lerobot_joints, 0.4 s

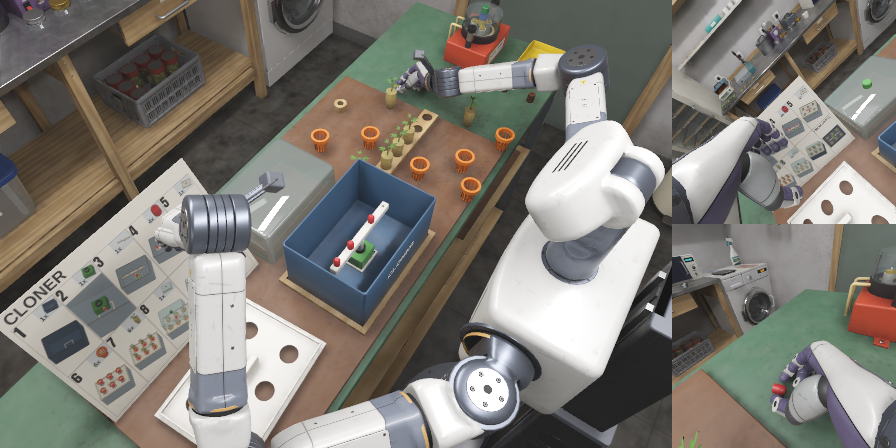R joints 96 73 -122 84 30 -35 142, 646 -572 13, 65 21 -73, 31 -95 0, 10, tips 16 30 124, 15 65 125, 6 44 73, -10 40 66, -21 39 59. L joints 97 57 -53 104 82 -101 34, 520 280 336, 0 0 -100, -99 17 0, 59, tips 15 -10 124, 21 -85 126, 4 -84 125, -12 -85 122, -27 -87 109. Torso joints 642. Base. Camera 105 510 1022, 33 -46 -82, -82 -58 -1
{"right_j1.pos": 95.7, "right_j2.pos": 72.6, "right_j3.pos": -121.9, "right_j4.pos": 83.6, "right_j5.pos": 30.4, "right_j6.pos": -34.6, "right_j7.pos": 142.5, "right_grip.pos": 10, "right_thumb_x.pos": 15.9, "right_thumb_y.pos": 29.9, "right_thumb_z.pos": 123.7, "right_index_x.pos": 15.1, "right_index_y.pos": 65.0, "right_index_z.pos": 124.8, "right_middle_x.pos": 6.3, "right_middle_y.pos": 43.7, "right_middle_z.pos": 73.5, "right_ring_x.pos": -10.1, "right_ring_y.pos": 40.3, "right_ring_z.pos": 65.5, "right_little_x.pos": -20.9, "right_little_y.pos": 39.4, "right_little_z.pos": 59.3, "left_j1.pos": 97.2, "left_j2.pos": 56.5, "left_j3.pos": -52.7, "left_j4.pos": 104.2, "left_j5.pos": 81.7, "left_j6.pos": -101.2, "left_j7.pos": 33.8, "left_grip.pos": 62, "left_thumb_x.pos": 14.5, "left_thumb_y.pos": -9.8, "left_thumb_z.pos": 124.2, "left_index_x.pos": 21.0, "left_index_y.pos": -84.5, "left_index_z.pos": 125.5, "left_middle_x.pos": 4.1, "left_middle_y.pos": -84.1, "left_middle_z.pos": 125.4, "left_ring_x.pos": -12.4, "left_ring_y.pos": -85.3, "left_ring_z.pos": 121.6, "left_little_x.pos": -27.4, "left_little_y.pos": -87.0, "left_little_z.pos": 109.1, "t1.pos": 642.3, "forward.pos": 0.0, "left.pos": 0.0, "turn_left.pos": 0.0}

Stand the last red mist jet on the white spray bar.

{"right_j1.pos": 95.1, "right_j2.pos": 72.4, "right_j3.pos": -121.7, "right_j4.pos": 83.3, "right_j5.pos": 30.2, "right_j6.pos": -34.4, "right_j7.pos": 142.8, "right_grip.pos": 1, "right_thumb_x.pos": 15.8, "right_thumb_y.pos": 34.8, "right_thumb_z.pos": 122.6, "right_index_x.pos": 16.2, "right_index_y.pos": 59.2, "right_index_z.pos": 123.9, "right_middle_x.pos": 6.3, "right_middle_y.pos": 43.5, "right_middle_z.pos": 71.3, "right_ring_x.pos": -9.7, "right_ring_y.pos": 40.4, "right_ring_z.pos": 62.9, "right_little_x.pos": -20.9, "right_little_y.pos": 39.3, "right_little_z.pos": 57.5, "left_j1.pos": 97.9, "left_j2.pos": 56.9, "left_j3.pos": -54.0, "left_j4.pos": 104.2, "left_j5.pos": 82.1, "left_j6.pos": -100.5, "left_j7.pos": 34.0, "left_grip.pos": 62, "left_thumb_x.pos": 14.7, "left_thumb_y.pos": -9.5, "left_thumb_z.pos": 124.2, "left_index_x.pos": 20.9, "left_index_y.pos": -84.7, "left_index_z.pos": 125.5, "left_middle_x.pos": 4.1, "left_middle_y.pos": -84.3, "left_middle_z.pos": 125.4, "left_ring_x.pos": -12.4, "left_ring_y.pos": -85.3, "left_ring_z.pos": 121.7, "left_little_x.pos": -27.9, "left_little_y.pos": -86.9, "left_little_z.pos": 108.8, "t1.pos": 643.7, "forward.pos": 0.0, "left.pos": 0.0, "turn_left.pos": 0.0}
